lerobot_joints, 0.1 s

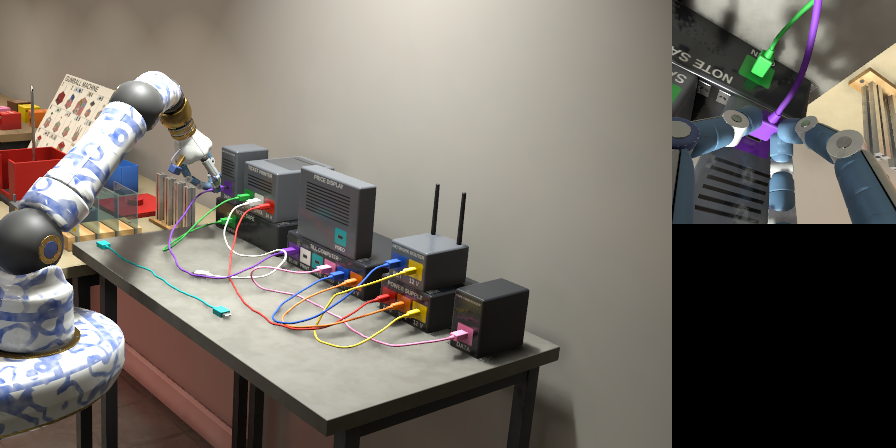R joints -22 51 41 59 -56 61 -28, 629 406 121, 49 8 -87, -7 100 5, 8, tips 0 -27 145, 3 1 145, -6 1 147. Torso joints 415. Base. Camera -424 -1419 653, 59 75 -28, 80 -60 6
{"j1.pos": -21.8, "j2.pos": 51.2, "j3.pos": 41.1, "j4.pos": 58.7, "j5.pos": -56.2, "j6.pos": 60.9, "j7.pos": -28.0, "grip.pos": 6, "thumb_x.pos": 0.0, "thumb_y.pos": -26.6, "thumb_z.pos": 145.0, "index_x.pos": 3.3, "index_y.pos": 1.2, "index_z.pos": 145.0, "middle_x.pos": -5.9, "middle_y.pos": 1.2, "middle_z.pos": 146.8, "t1.pos": 414.8, "forward.pos": 0.0, "left.pos": 0.0, "turn_left.pos": 0.0}

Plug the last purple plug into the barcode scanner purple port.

{"j1.pos": -22.0, "j2.pos": 51.9, "j3.pos": 41.0, "j4.pos": 57.2, "j5.pos": -56.1, "j6.pos": 61.2, "j7.pos": -28.9, "grip.pos": 18, "thumb_x.pos": 0.0, "thumb_y.pos": -4.6, "thumb_z.pos": 135.0, "index_x.pos": -24.3, "index_y.pos": -14.2, "index_z.pos": 120.4, "middle_x.pos": 25.6, "middle_y.pos": -14.8, "middle_z.pos": 119.3, "t1.pos": 414.8, "forward.pos": 0.2, "left.pos": 0.0, "turn_left.pos": 0.0}
